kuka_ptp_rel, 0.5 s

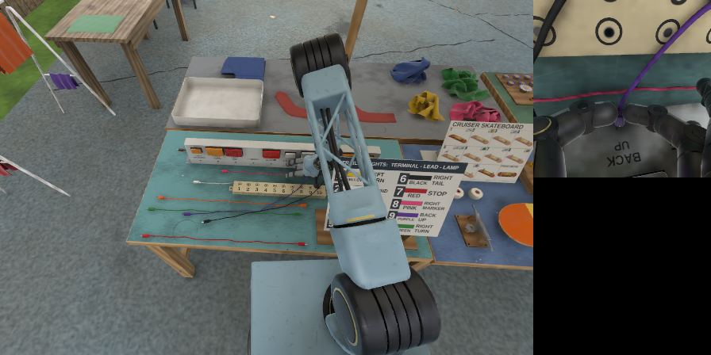R joints -10 67 -18 111 129 31 153, 713 -16 880, 37 15 -92, 7 98 19, 4, tips 0 -17 158, 30 95 176, 0 11 160, -30 95 176. Torso joints 769. Base. Head -2 57. Camera 10 201 1908, 55 -2 -83, -3 -100 0

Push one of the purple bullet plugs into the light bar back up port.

PTP_REL {A1 -0.13, A2 -0.43, A3 -0.28, A4 1.17, A5 1.22, A6 1.13, A7 -0.78}
GRIP(0.0)
SET_thumb({thumb_x 0.0, thumb_y 3.1, thumb_z -1.5})
SET_middle({middle_x 0.0, middle_y -4.1, middle_z -2.9})
